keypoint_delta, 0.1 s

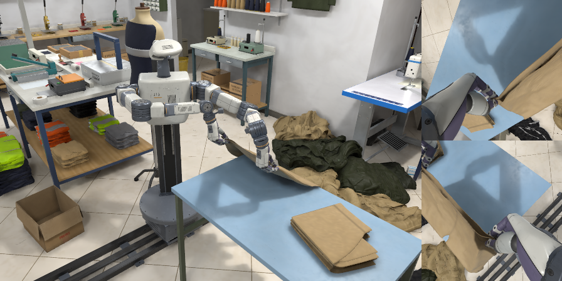R 85 831 1602, 69 63 35, -28 68 -67, 0, tips 16 41 126, 23 54 127, 4 49 125, -13 47 122, -28 49 110. L 292 831 1341, 76 61 24, 49 -77 41, 0, tips 16 -42 124, 22 -53 126, 6 -51 128, -13 -47 122, -28 -49 109. Base. Camera 1725, 0 46 89, 100 0 0

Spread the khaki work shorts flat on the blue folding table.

R499500500500500502501500502t504539479i495476489m501490495r500501500 L499500499500501499500501499t504468482i496523489m499514492r500500500l500500500 B503495500
